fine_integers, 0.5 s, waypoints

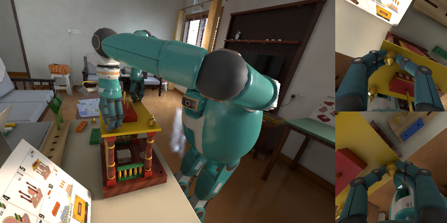R 380 -121 294, 0 0 -100, -62 -78 0, 18, tips 0 -18 145, 12 17 146, -12 17 146. L 515 114 294, 0 0 -100, 37 -93 0, 18, tips 0 17 145, 12 -17 146, -12 -18 146. Base. Camera 541 579 539, -40 -83 -38, -92 38 12
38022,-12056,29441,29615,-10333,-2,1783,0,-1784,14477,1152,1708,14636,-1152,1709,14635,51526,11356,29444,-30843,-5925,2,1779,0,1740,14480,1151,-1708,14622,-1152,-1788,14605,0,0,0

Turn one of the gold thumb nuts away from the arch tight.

38067,-12262,29426,19201,-24861,76,289,0,346,13520,1151,-59,13964,-1152,-48,13967,51303,11391,29434,-29500,10954,9,287,0,-458,13444,1152,-17,13980,-1152,3,13907,-3,7,1
